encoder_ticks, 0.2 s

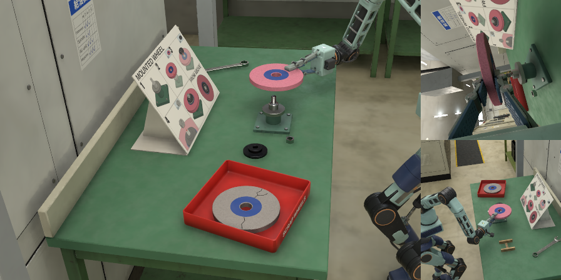R joints 69 52 2 107 87 91 -70, 466 -303 138, 90 43 3, 3 0 -100, 16. Torso joints 298. Base. Camera 981 1288 935, -12 -83 -54, -98 17 -5
2830,2644,2076,3263,3038,3080,1255,16,298,0,0,2048

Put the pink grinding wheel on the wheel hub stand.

2792,2655,2100,3264,3026,3076,1246,1,298,0,0,2048
